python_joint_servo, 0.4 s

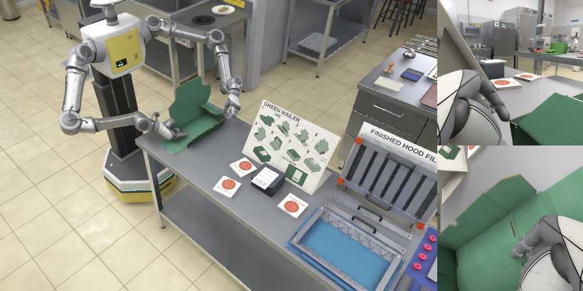R joints 39 50 -65 114 43 -27 133, 590 -26 45, -7 98 -21, 76 -9 -65, 59, tips 10 -3 134, 16 99 138, 7 47 80, -11 43 71. L joints 56 58 -85 82 24 16 92, 725 179 53, 3 -70 -71, -90 30 -32, 27, tips 14 -17 123, 18 -72 119, 7 -47 74, -11 -44 66. Torso joints 745. Base. Camera 1723 -945 1245, -50 54 -68, 73 68 -1
right.servo_j([0.676, 0.876, -1.131, 1.985, 0.758, -0.479, 2.314])
right.gripper.move(0.059)
right.move_thumb(0.010, -0.003, 0.134)
right.move_index(0.016, 0.099, 0.138)
right.move_middle(0.007, 0.047, 0.080)
right.move_ring(-0.011, 0.043, 0.071)
left.servo_j([0.980, 1.007, -1.486, 1.429, 0.417, 0.283, 1.608])
left.gripper.move(0.027)
left.move_thumb(0.014, -0.017, 0.123)
left.move_index(0.018, -0.072, 0.119)
left.move_middle(0.007, -0.047, 0.074)
left.move_ring(-0.011, -0.044, 0.066)
torso.move(0.745)
base.move(0.000, 0.000, 0.000)

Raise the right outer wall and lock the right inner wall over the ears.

right.servo_j([0.690, 0.873, -1.169, 1.956, 0.828, -0.455, 2.292])
right.gripper.move(0.063)
right.move_thumb(0.010, 0.001, 0.134)
right.move_index(0.005, 0.116, 0.127)
right.move_ring(-0.011, 0.047, 0.076)
left.servo_j([1.367, 0.955, -2.011, 1.357, 0.364, 0.336, 1.897])
left.move_thumb(0.014, -0.016, 0.123)
left.move_index(0.018, -0.072, 0.118)
torso.move(0.744)
